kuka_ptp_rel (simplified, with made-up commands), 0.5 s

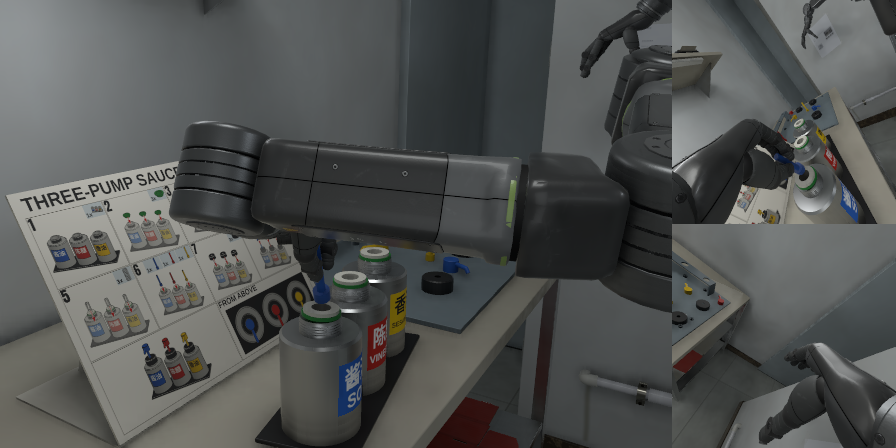R joints -55 145 54 47 138 -65 -31, 628 -315 371, 0 0 -100, 83 56 0, 96, tips 15 -12 123, 21 106 124, 4 106 125, -13 107 122, -28 104 102. L joints 103 138 -95 86 145 -90 -86, 94 588 204, 36 -28 -89, -73 51 -46, 1, tips 15 -39 124, 24 -55 125, 6 -55 125, -10 -42 59, -21 -40 54. Torso joints 329. Base. Camera -482 796 421, 89 -36 -27, -37 -93 0

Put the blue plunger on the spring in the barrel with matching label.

L: PTP_REL {A1 0.87, A2 -0.39, A3 -1.35, A4 -1.75, A5 0.16, A6 -1.19, A7 -1.30}
L: GRIP(0.0)
